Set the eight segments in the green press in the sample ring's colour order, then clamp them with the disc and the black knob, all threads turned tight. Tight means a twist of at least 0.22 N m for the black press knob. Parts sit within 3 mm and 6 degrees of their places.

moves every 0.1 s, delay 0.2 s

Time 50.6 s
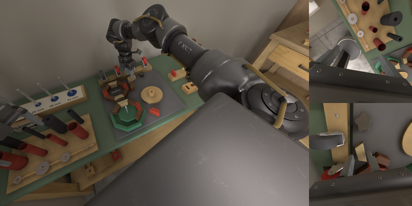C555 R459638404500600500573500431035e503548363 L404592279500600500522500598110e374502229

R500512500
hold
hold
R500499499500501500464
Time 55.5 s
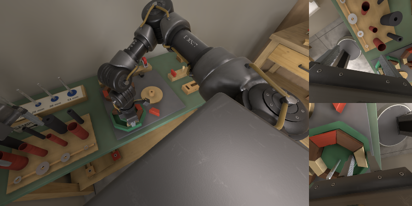C555 R472640321500600500548500412035e505543363 L404592279500600500522500598110e374502229

hold
R500494500500500500497
R501487501
R503480505500497500500
R505477512500494500500
R509483524500487500500e525481508
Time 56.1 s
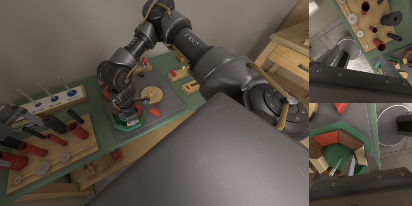C555 R472637321500600500548500412032e505541363 L404592279500600500522500598110e374502229

R512492537500481500500
R513498548500475500500
R511499556500472500500
R507500559500469500500
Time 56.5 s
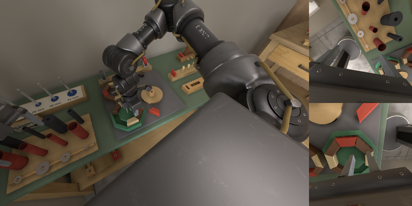C555 R475631333500600500565500424032e515535367 L404592279500600500522500598110e374502230

R502500558500469500500
R495501558500468500500e512496502
R490502557501468500500e499496499
R483506556501468500500e486499497
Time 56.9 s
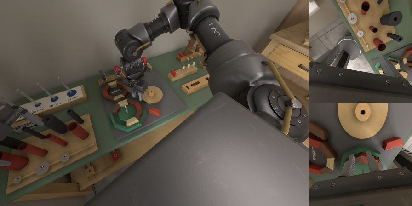C555 R477631356500600499590500456032e528535371 L404592279500600500522500598110e374502229

R479509554501469500500
R476511549501472500500
R476512541501476501500e470516494
R480510529501482501500e476517495
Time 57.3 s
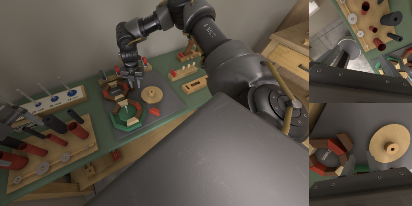C555 R470634378500600499600500498032e525534370 L404592279500600500522500598110e374502229

R486507518501488500500
R493503508
hold
hold
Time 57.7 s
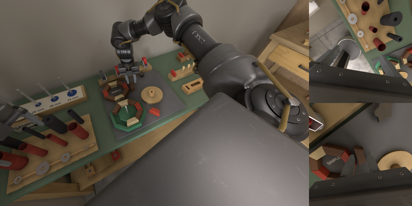C555 R464638389500600500598500520032e515540368 L404592279500600500522500598110e374502229

hold
hold
R499506499
R499512498
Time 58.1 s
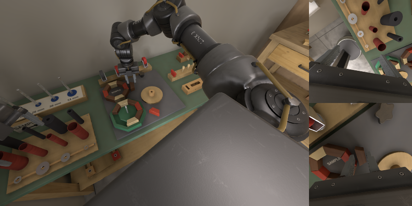C555 R463638389500600500598500520032e514540367 L404592279500600500522500598110e374502229

R500517499
R500517500
R501512500
hold
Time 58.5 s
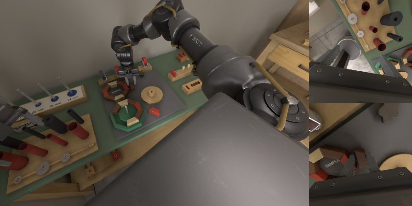C555 R463642389500600500598500520032e514543367 L404592279500600500522500598110e374502229

R500500500
R500499500500500500467
R500500500
R500501500
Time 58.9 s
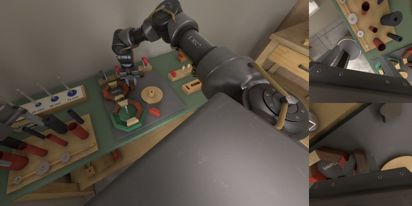C555 R463645389500600500598500520032e513545367 L404592279500600500522500598110e374502229

hold
hold
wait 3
R500496500
R500491499
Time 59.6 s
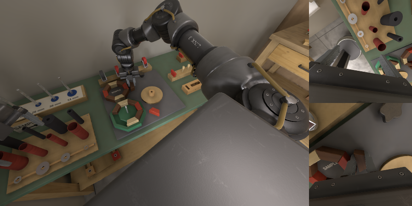C555 R463645389500600500598500520023e513545367 L404592279500600500522500598110e374502229

R500480498500499501500
R500471494500497500500
R499464487500494500500
R497461478499491500500
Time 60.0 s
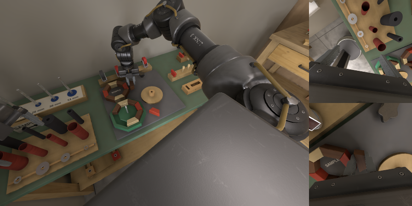C555 R463640388500600500598500521023e514543367 L404592279500600500522500598110e374502229

R496460469499486500500
R496461461500482500500
R496464455500480500500e502467492
R496470452500478499500
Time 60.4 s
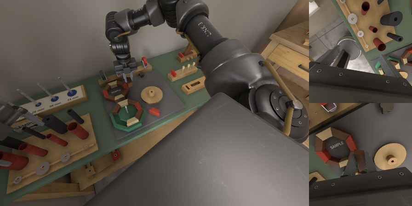C555 R462624379499600500593500536023e518532367 L404592279500600500522500598110e374502229

R495480451499478499500
R495489451499478500500
R495496451499478500500
R495500452500478500500
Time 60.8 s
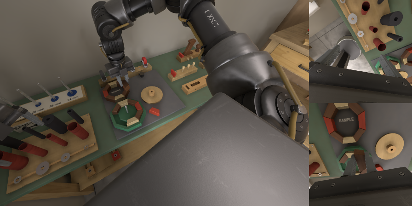C555 R461614360500600501579500561023e517520364 L404592279500600500522500598110e374502230

R495504452500478500500
R494507452499478500500
R495514453499479500500
R495519456500480500500
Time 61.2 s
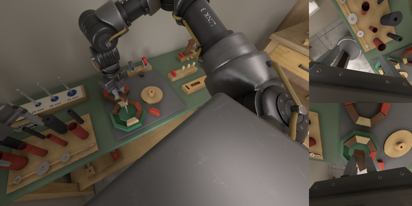C555 R459614340500600501557500582023e512518361 L404592279500600500522500598110e374502229

R497525464500483500500e472513489
R497527472500487500500e475515491
R498526482500492500500
R499521490500496500500
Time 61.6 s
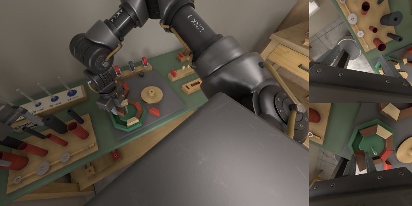C555 R457622324500600501533500594023e501521356 L404592279500600500522500598110e374502229

R500514496
R500508499
R500504500
hold
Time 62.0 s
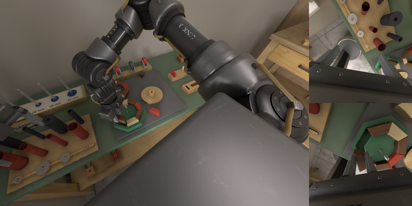C555 R457630320500600500528500596023e495528355 L404592279500600500522500598110e374502229

hold
hold
R501503500
R501507501
R501512501
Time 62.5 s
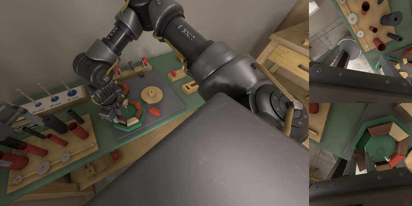C555 R457631320500600501528500596023e495529355 L404592279500600500522500598110e374502229

R501515501
R501515500
R500513500
R500511500
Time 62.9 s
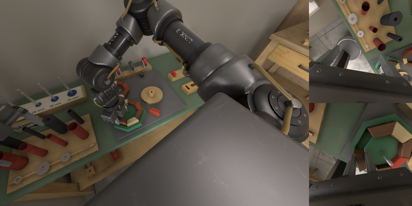C555 R457636321500600500528500596023e494532355 L404592279500600500522500598110e374502229

R500508500500500500512
R500505500
hold
hold
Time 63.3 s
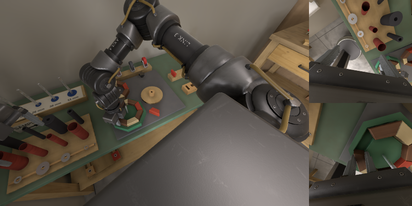C555 R457640321500600500528500596023e494536356 L404592279500600500522500598110e374502229

hold
hold
R501495500
R504488501
R511478504500501500500
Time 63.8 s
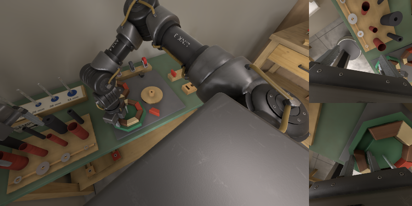C555 R457640321500600500528500596035e493537356 L404592279500600500522500598110e374502229

R519473508500502500500
R531477513500503500500e531478513
R540485516500503500500e539484517
R548493519499504500500e546491519
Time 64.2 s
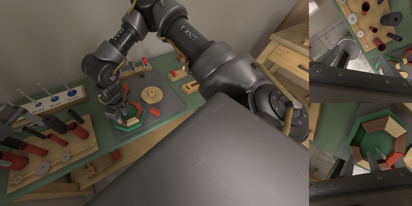C555 R462632323500600501530500595035e498531358 L404592279500600500522500598110e374502230

R551499520499505499500
R552505521500505499500
R550511520500504500500
R545517518500503500500
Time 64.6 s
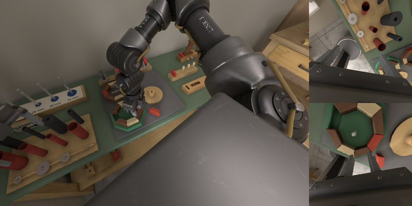C555 R481629331500600500535500594035e516526365 L404592279500600500522500598110e374502229

R537519515500503500500
R527516511e531520508
R517511507500502499500e521518505
R508505503e511511503
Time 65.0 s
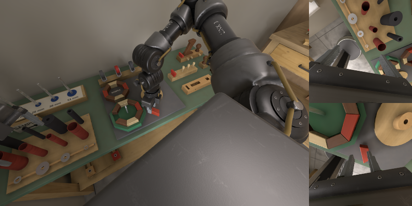C555 R498636338499600500540500592035e535532371 L404592279500600500522500598110e373502229

hold
hold
hold
hold
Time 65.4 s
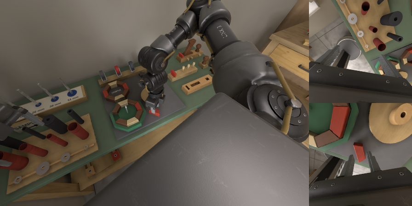C555 R501638339500600500541500591035e541538373 L404592279500600500522500598110e374502229

R500506500
R499512500500499500500
R499517500
R500517500
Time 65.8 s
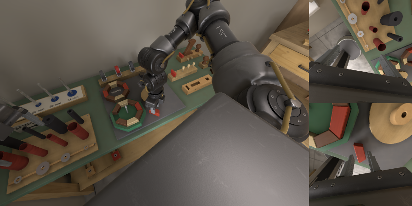C555 R501639339500600500541500591035e540538373 L404592279500600500522500598110e374502230

R500512500
hold
hold
R500499499500500501464
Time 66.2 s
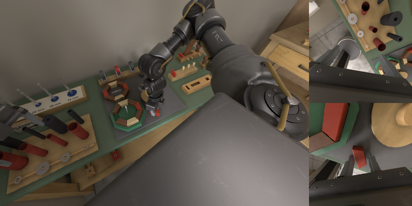C555 R501645339500600500540500592035e539544373 L404592279500600500522500598110e374502229

R500500500
R500501500500500500500
hold
hold
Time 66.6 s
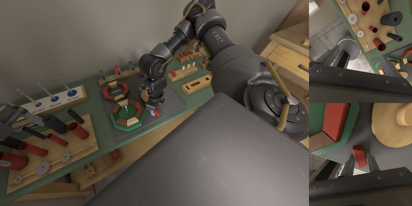C555 R501645339500600500540500592026e540544374 L404592279500600500522500598110e374502230

hold
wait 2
R500494500
R500486500
R499473499
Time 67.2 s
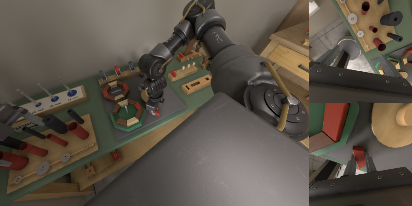C555 R501645339500600500540500592023e540544373 L404592279500600500522500598110e374502229

R497465496500501500500
R490466488500505500500e487469494
R481475480500509500500
R468486473500513499500
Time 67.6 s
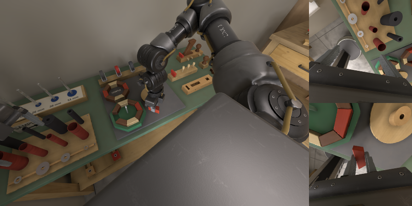C555 R500634338499600500541500591023e541537373 L404592279500600500522500598110e374502229

R456494469500517500500
R448500472500520500500
R445501479500521500500e444498480
R443500488500521500500e453497480
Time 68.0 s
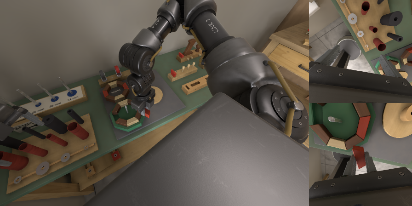C555 R486629327500600500558500581023e523529368 L404592279500600500522500598110e374502229

R442500498500521501500
R446502506500519501500
R451504511500517501500
R465505512500512501500
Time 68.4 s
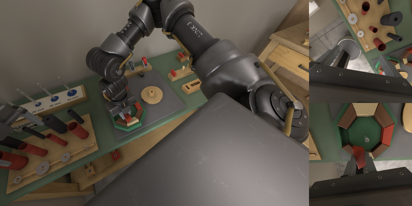C555 R463629323500600500579500561023e503529360 L404592279500600500522500598110e374502230

R478504509500507501500
R490502505
hold
hold
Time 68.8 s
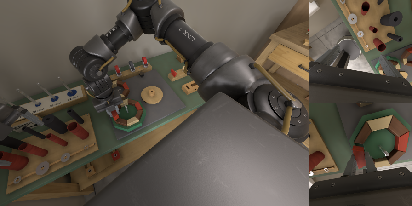C555 R451630327500600500587500549023e496532357 L404592279500600500522500598110e374502229

hold
hold
R500504501
R501508501
R502512500
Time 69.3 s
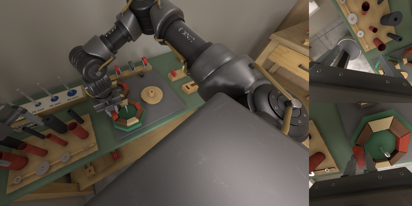C555 R450631327499600500587501549023e496532356 L404592279500600500522500598110e374502229

R502514501501500500500
R501515501
R500514500
R500511500
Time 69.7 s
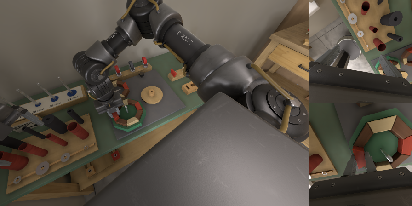C555 R451636328500600500587500549023e495536357 L404592279500600500522500598110e374502229

R500508500500500500512
R500505500
hold
hold
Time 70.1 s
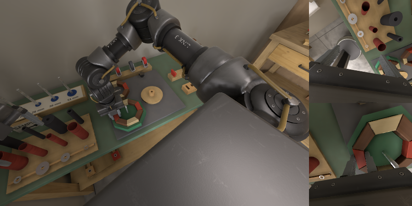C555 R451640328500600500587500549033e494539357 L404592279500600500522500598110e374502229

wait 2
R501494501500500500514
R502488504500499500500e504487501
R504481514500496500500
R508479525500493500500
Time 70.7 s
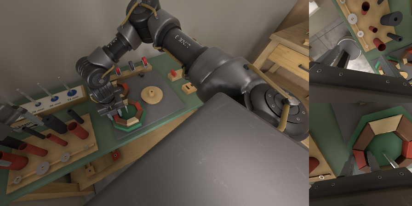C555 R451639328500600500587500549036e495539357 L404592279500600500522500598110e374502229

R515484538500489500500
R522493547500486500500
R529499549500484500500
R534500548500483500500
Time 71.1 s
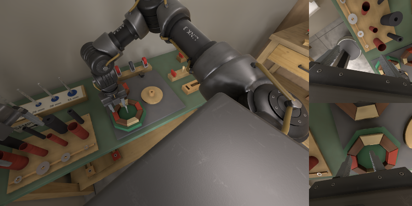C555 R455632339500600500581500559049e502533360 L404592279500600500522500598110e374502230

R539499544500482500500e542493514
R542500538500482500500e543493512
R548502533500482500500e549504513
R551504528500483500500e555510513
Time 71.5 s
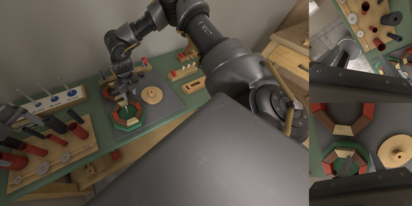C555 R468632358499600500565500576049e518531367 L404592279500600500522500598110e374502229

R551508523500485499500e552513510
R546509516500487499500e547515507
R534508509500490500500e533511503
R522505505500493500500e521505501
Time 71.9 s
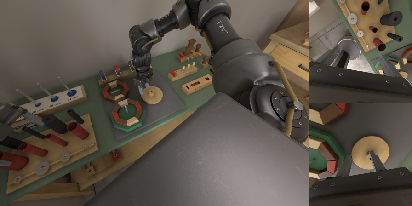C555 R488634368500600500547500589049e538533372 L404592279500600500522500598110e373502229

R510502502e509502500
hold
hold
hold
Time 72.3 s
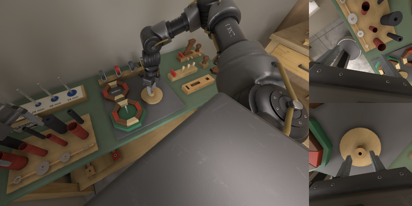C555 R496636371500600500539500592049e549536373 L404592279500600500522500598110e374502229

hold
R499506500
R499513499
R499519499
R499519500
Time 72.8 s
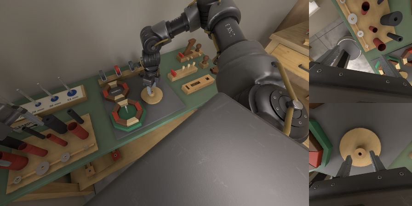C555 R496637371500600500539500592049e548536373 L404592279500600500522500598110e374502229

R500512500e498512501
R500505500
hold
R501500500501500500460
